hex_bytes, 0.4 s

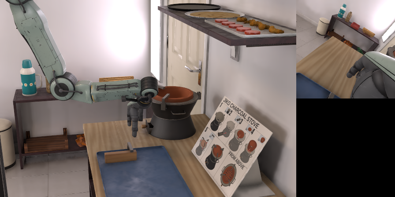R -71 720 1665, -13 99 -2, -23 -1 97, 67, tips 20 -2 149, 19 114 150, 8 52 89, -13 48 80. Base. Camera 860, 0 33 94, 100 0 0

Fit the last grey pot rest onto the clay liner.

83473F9FA7FD8868206BF800800800800800800800800800800800800800800800
